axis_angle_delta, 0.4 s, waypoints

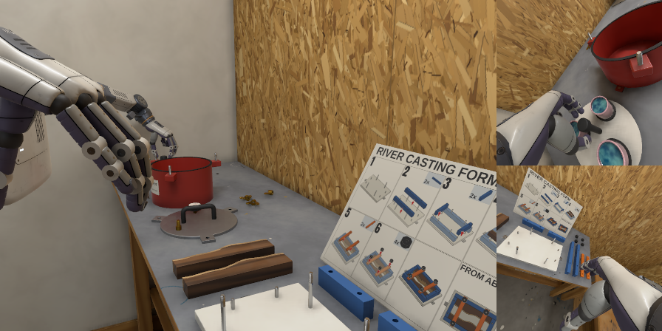R 344 -480 348, 0 0 -100, 100 0 0, 96, tips 15 -12 123, 21 106 124, 4 106 125, -13 107 122, -28 104 102. L 306 797 105, 0 0 -100, -97 22 0, 41, tips 15 -19 125, 24 -76 126, 6 -75 125, -10 -40 66, -21 -39 59. Camera 457 -822 450, 11 96 -24, 99 -12 -2

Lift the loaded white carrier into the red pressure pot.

right position: 0.0 0.0 0.0
left position: 0.0 0.1 -0.6; rotation: 0.86 -0.47 0.20 0.1; gripper: 2.0; thumb: 0.1 -1.8 -0.4; index: -0.1 1.1 -0.2; middle: 0.0 1.0 -0.3; ring: 0.0 0.0 -0.2; little: 0.0 -0.1 -0.2
